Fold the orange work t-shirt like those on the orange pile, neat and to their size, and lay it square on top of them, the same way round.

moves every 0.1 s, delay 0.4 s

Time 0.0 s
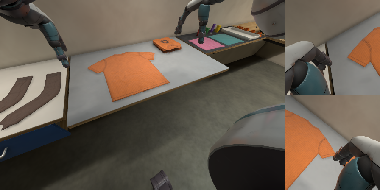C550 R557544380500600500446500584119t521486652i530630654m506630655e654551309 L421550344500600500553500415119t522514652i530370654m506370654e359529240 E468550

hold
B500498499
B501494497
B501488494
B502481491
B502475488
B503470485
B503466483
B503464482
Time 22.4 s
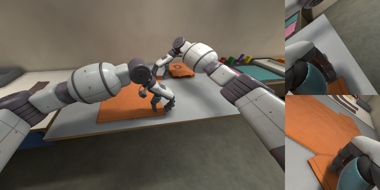C542 R535602418496600500401496486044t521526653i530590655m506590654e604563324 L527602334500600500401500486043t521473653i530411655m506410654e393568304 E492542

hold
hold
R499501500t500501500i500499500 Lt500499500
Rt500508499i500495499m500498499 L499503500t501494499i500503500m500501500
R498501500t501516497i500490498m500495499 L498502500t500498500i500501500
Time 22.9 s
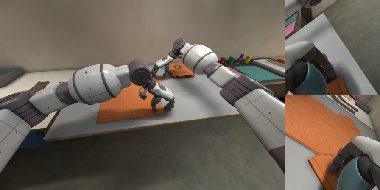C542 R535604418494600500401494486044t521526653i530590655m506590654e604565324 L527603334499600500401499486043t521473653i530411655m506410654e393568304 E492542

R498501500t502524494i500485496m500492498 L498502500t500496500i500504500m500504500
R498500500t502521494i500486497m500492498 L498502500t500497500i500504500m500505500
R498500500t501515496i500490498m500493499 Lt500496500i500505500
Ri500494499m500494499 L498502500t500498500i500502500m500501500
R498501500t500504500i500496500m500495500 Lt501488498i500507498m500503499
R498500500t500502501m500496500 L498502500t502479494i500513496m500507498
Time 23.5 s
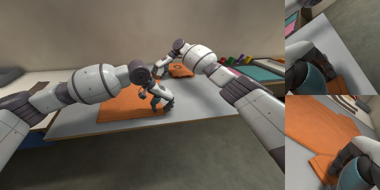C542 R535604417494600500401494486016t523544649i530577652m506584653e603565324 L526603334499600500401499486037t521470653i530414655m506413654e393568304 E492542

R498500500t500500501 Lt502475493i500515496m500508498
R498500500t500499502i500498501m500498501 L498501500i500511497m500507498
R498500500t499497502i500499501 Lt501490497i500507498m500505499
R498500500t499496502i500500501 L498500500t501492498i500508498m500505499
R498500500m500499500 L498500500i500509498
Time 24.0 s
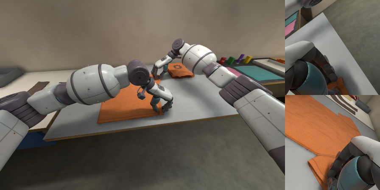C542 R534604417494600499401494486000t523554648i530570651m506576652e603565324 L525604334499600500401499486012t522455650i530426652m506420653e392568303 E492542

R498501500t500497502m500499501 L498500500t501491497i500510498m500504500
R498501500t500500501i500499500 L498500500t501490497i499510497m500504500
R498500500t501509497i500494498m500496499 L498500499t501488496i499511496m500504499
R498500500t502518493i500488496m500493497 L498500500i499512496m500504499
R497500500m500493497 L498501500t502487495m500504499
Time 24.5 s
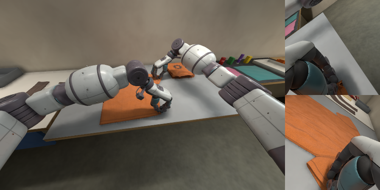C542 R533604417494600499401494486001t522550650i530570653m506574653e603565324 L524603334500600500401500486000t523447649i530430652m506427651e391568303 E492542

L498501500i500513495
Rt502513495i499489496 Lt502486495i500513495m500504499
Rm500498500
Ri499488496 Li499513495
Rt502514495 Lt502485494i499514495m500504499
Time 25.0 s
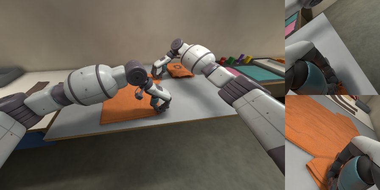C542 R532604417494600499401494486000t522555649i530568653m506567651e602565324 L523603334500600500401500486000t522447649i529431653m506431652e390568302 E492542

Ri499487495m501498499
Rt503515494m501497499 Lm501505499
Lt503484494i500514495
hold
R499501500m500497499 Li499515495m500505498
Ri500486495 Lt502483493i499515494
Lt502482493
Rm500497499 Li500515494m500505498
Rt503516493
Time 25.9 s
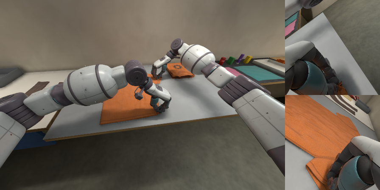C542 R532604417494600500401494486000t521556650i529568653m507566652e602565325 L523603334500600500401500486000t522447651i530432654m506432653e390568302 E492542

Li499515494
Lm501506498
R500499500i498486494 Lt503481492
R500498500 L500501500
R499494500i499486494 L500500500i499515494m500506497
R499491500 L500499500
R497486500 L499497500
R496483499e500490502 L498496500
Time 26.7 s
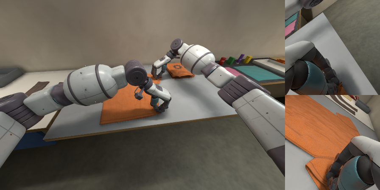C542 R531604417494600500401494486000t521556650i530567654m506564651e602565325 L523603334500600500401500486000t521447651i530433654m506433654e390568302 E492542

R492480499m500498499e498488504 L497495500500500499500i498515494
R490479498500500499500t500491503i499502501m500505503 L497494499
R485480498500500497500t500494503i499499501m500502503 L496494499500500497500
R482480498500500494500t500497503i500497501m500500503 L495494499501500495500t504480492
R479481497501500493500t501499500i500499499m500501500 L493495499501500493500
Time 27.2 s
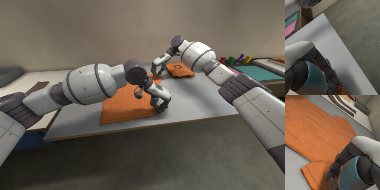C542 R530599417494600500401494486000t521556650i530567654m506564651e602563325 L523602334500600500401500486000t521447651i531434654m506434653e390568302 E492542

R476481497501500493500t502512496i500491496m500496498 L492495499501500493500t504480492
R475484496501500493500t503522492i499485494m500492497 L492496499501500493500i500516493m501506497
R482490498501500495500t503522492i499484494m500492497 L494497499t504480492
R492496499t502513496i499489497m500496499 L498499499500500498500
R500500500t501505498i500495498m500500499
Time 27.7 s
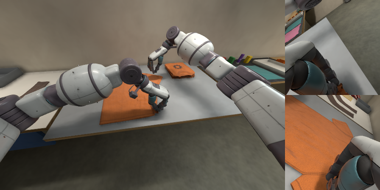C542 R523588416501600500401501486000t521550653i530566655m506565655e597556328 L521599333506600501401506486000t520447651i529434654m506434653e386569299 E492542

Rt501499500i501499500m500502501 Lm500507497
Rm500501501
Rt500500499
Rt500501499
Rt500500499i500500499m500501500 Lt503480492
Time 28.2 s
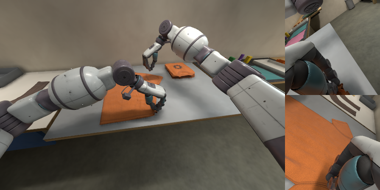C542 R516584415508600501401508486000t520553652i530565655m506563653e593553330 L519598333513599502402513486000t521447651i531435654m507433654e381572295 E492542

R501500500500501500500t500491501i500510501m500510501
R501500501500503500500t500479501i500520501m500520501
R502500501500504500500t500475501i499521501m500525501
R503500501500506500500i499516499m500516499 Lt503480491
R504500501501508500500i499509499m500510499
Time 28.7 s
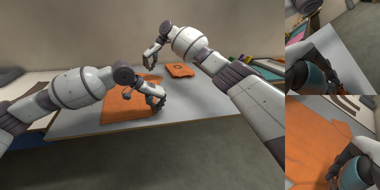C542 R516584415508600501401508486000t521551652i531566655m506564654e593553330 L519598333513599502402513486000t521446651i531435654m506434654e382572295 E492542

R505500502501510501500t501497500
R506500502501512501500m500502500
R507501503500514501500
R507501503500516500500
R508502503501518501500
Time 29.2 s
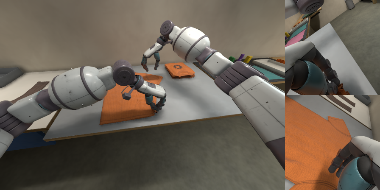C542 R517584416508600501400508495043t520525653i530590655m506589654e595553329 L519598333513599502402513486000t521446652i531435654m506434654e382572295 E492542

R509501503501519501500e521501491
R509502503501520501500e520500491
R509501504501520501500e518500491
R509503504501520501500
R509503504501520501500
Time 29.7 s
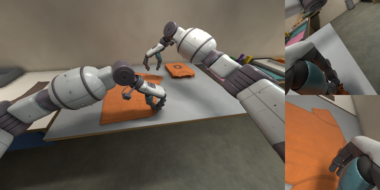C542 R521584417507600500403507521046t521524653i530591655m506591654e603555326 L519598333513599502402513486000t521446652i531435654m506434654e382572295 E492542

R509503503501520500500
R509503503501520500500
R508504503502520500500
R508505503502520501500
R508506503501520501500e509499495
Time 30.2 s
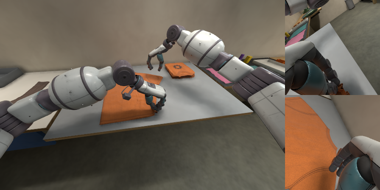C542 R525585419506600498416506555046t521524653i530591655m506591654e612556322 L519598333513599502402513486000t521446652i531435654m506434654e382572295 E492542

R508506503501520501500e508498496
R507506503501520500500
R505508502501520500500
R505508502501520500500
R505508501501520500500
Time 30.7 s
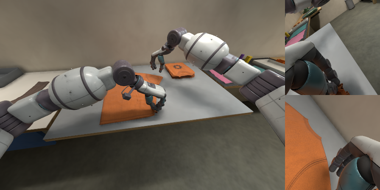C542 R529588420504600498441504581046t521524653i530591655m506591654e617556318 L519598333513599502402513486000t521446652i531435654m506434654e382572295 E492542

R504508501501520501500
R503509501501520501500
R503510502501520500500e494502503
R502510501501519500500e493501504
R501509500501519500500e492502504
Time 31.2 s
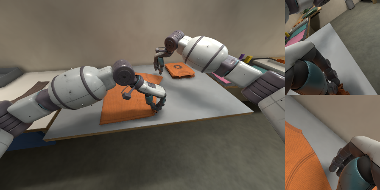C542 R533591421503600498477502597046t521524653i530591655m506591654e618558317 L519598333513599502402513486000t521446652i531435654m506434654e382572295 E492542

R501509500501519500500
R501509500501517500500
R500509500500515500500
R500507500500513500500
R500505500500511499500
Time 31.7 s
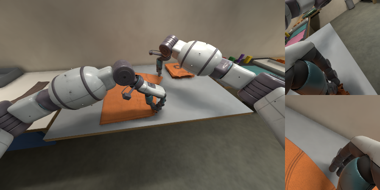C542 R534596422501600499509501600046t521524653i530591655m506591654e616559319 L519598333513599502402513486000t521446652i531435654m506434654e382572295 E492542

R500504500500509499500
R500504500501507500500
R500503500500505500500
R501502500500503500500
R500501500
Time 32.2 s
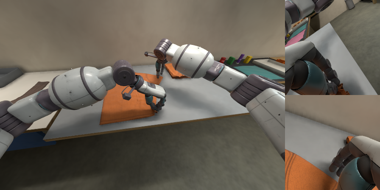C542 R534600422500600500535501594046t521524653i530591655m506591654e611562321 L519598333513599502402513486000t521446652i531435654m506434654e382572295 E492542

R500503500500501500500
R500504500
R500506500
R500506500
R500505500e501499500
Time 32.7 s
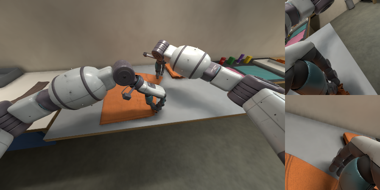C542 R534601422500600500542500591046t521524653i530591655m506591654e609563322 L519598333513599502402513486000t521446652i531435654m506434654e382572295 E492542

R500503500
hold
R500501500
Rt500501500
hold
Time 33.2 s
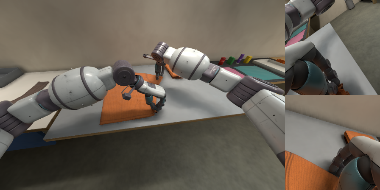C542 R534604422500600500543500590046t521524653i530591655m506591654e609563321 L519598333513599502402513486000t521446652i531435654m506434654e382572295 E492542

Ri500499500
R500501499t500504500i500497500m500499500
R499501499t500501500i500499500
R499502498t500504500i500497500m500496500
Rt501508499i500494499
R499502498t502518496i500488497m500494498
Rt502526493i500483495m500492497
R500501498i500486497m500492498
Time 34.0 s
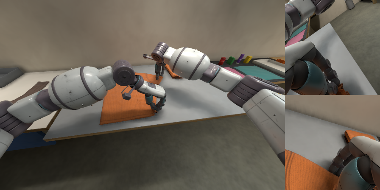C542 R534604422500600500543500590043t521526653i530590655m506591654e609563322 L519598333513599502402513486000t521446652i531435654m506434654e382572295 E492542

R500500498t501513496i500491498m500494499
R499499498t501506499i500495500m500495500
Rt501506499i500494499m500496500
R499500498i500493499m500496500
R499500498t500508498i500492498m500496500
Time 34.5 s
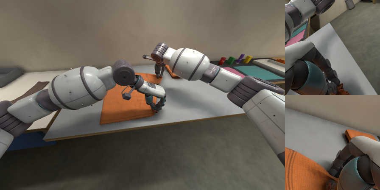C542 R534605421500600500543500590006t523550648i530572651m506581652e610563321 L519598333513599502402513486000t521446652i531435654m506434654e382572295 E492542

R499500498t500506499
R499500498t500508498i499491498m500497500
R499500498t500506499i499492498
R499500498t501511496i499488496m500496499
R499500498t502513495i500487495m501496499
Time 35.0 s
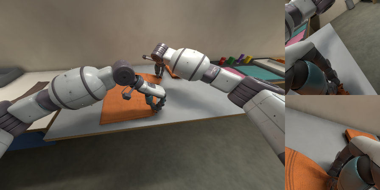C542 R533605420500600500543500590000t523552648i530571652m506574652e610564321 L519598333513599502402513486000t521446651i531435654m506434654e382572295 E492542

R498500497t502513495i500486495m501496499
R498500496t502514495
R498500496
R499500496i499485495m500498500
R499500497t501514495m500497500
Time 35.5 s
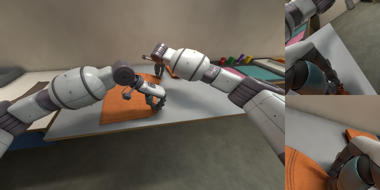C542 R533604419500600500543500590000t522553649i530571653m506570651e610564321 L519598333513599502402513486000t521446652i531435654m506434654e382572295 E492542

R499500498t501515494
Ri499484494m500497499
Rt502516494m500497499
hold
Rm500497499
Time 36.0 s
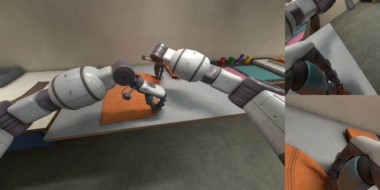C542 R532604417500600500543500590000t523552650i530571654m507568652e611564321 L519598333513599502402513486000t521446651i531435654m506434654e382572295 E492542

Rt502517493i500483493
R501501500m500496498
hold
R501501500
Ri499483494m500497499
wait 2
R500500500t502518493i499483493m500497499
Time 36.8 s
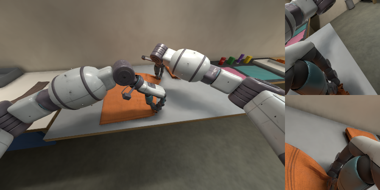C542 R532604417500600500543500590000t523553651i530571654m506567652e611564321 L519598333513599502402513486000t521446652i531435654m506434654e382572295 E492542

R500498501 L500499500
R500494501 L499499500500500499500
R499491501i499482493m501496498 L499498500
R497487501 L498498499500500498500
R496484502e495490505 L498497499501500498500
R493480503500498499500e494487506 L497497499501500497500
R490478502500496497500 L497496499500500497500
R486478501501494496500 L496497499500500497500
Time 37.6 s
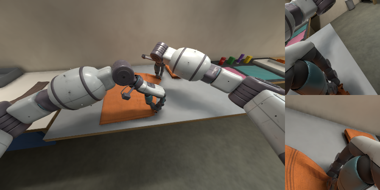C542 R532602417500600500543500590000t523553651i530571655m506566652e610563321 L519597333514599502402514486000t521446651i531435654m506434654e381572295 E492542

R483479501501491494500 L495498500501500497500
R481480501500489493500 L495498499501500497500
R479481501500489493500 L495498499500500497500
R476482501500489494500 L495498498500500497500
R475484500499489493500e482485509 L495498499500500497500
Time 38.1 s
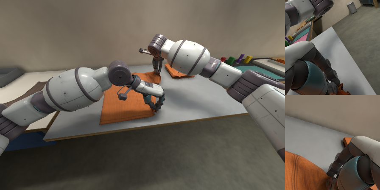C542 R528592418503600500538498592000t523553651i531570655m507566652e607558324 L518596332518598502403518486000t521446651i531435654m506433654e379573292 E492542

R473485499499489493500e481484509 L495499499501500497500
R471487497499489493500e481486508 L495499499501500496500
R470490496499489493500 L494500499500500496500
R470491496499489493500 L494499499500500497500
R469493496498489494500 L495499499500500497500
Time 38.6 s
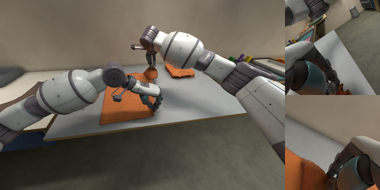C542 R517583419515599502519495598000t523553651i531570655m507566652e599551328 L515595332523597503404524487000t521446651i531435654m506433654e375575288 E492542

R469496495498489494500 L495500499501500497500
R472498496498490494500 L495501499501500497500
R474499496498492494500e479491505 L495500499500500497500
R479500497498493495500
R484501498498494496500 L497500500500500499500
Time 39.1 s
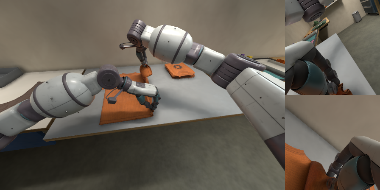C542 R502577417527596504498497600000t523553651i531570655m507566652e587546333 L513594331529596504405530487000t521446651i531435654m506433654e372577284 E492542

R489502499499496498500
R493501499500498499500 L499500500500500499500
hold
hold
R500500500
